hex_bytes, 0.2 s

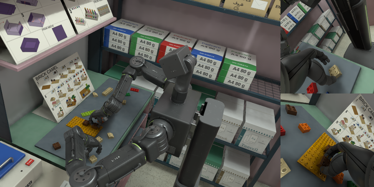R -122 977 1078, 0 100 0, -92 0 39, 27, tips 13 21 104, 20 60 105, 5 60 105, -8 36 47, -18 35 43. L -99 964 844, 0 100 0, -73 0 -68, 43, tips 13 -11 104, 20 -67 106, 5 -67 105, -8 -33 55, -18 -33 50. Base. Camera 1024, 8 56 83, 99 -14 0

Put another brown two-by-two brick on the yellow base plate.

7FF7FF816800800800DB58038347E67FF7E77F38067DB7EF800800800800800800800800800800800800778800800800800800800800800800800800800800800800800800800
